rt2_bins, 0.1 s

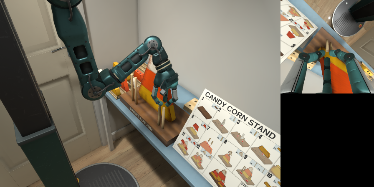R 358 -117 206, 0 0 -100, -29 96 0, 16, tips 0 -16 153, 14 8 153, -14 8 153. Base. Camera -55 -629 780, 39 67 -63, 86 -51 -2

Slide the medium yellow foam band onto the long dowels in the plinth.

0 123 134 132 126 128 139 224 128 128 128 129 129 128 127 129 128 128 128 128
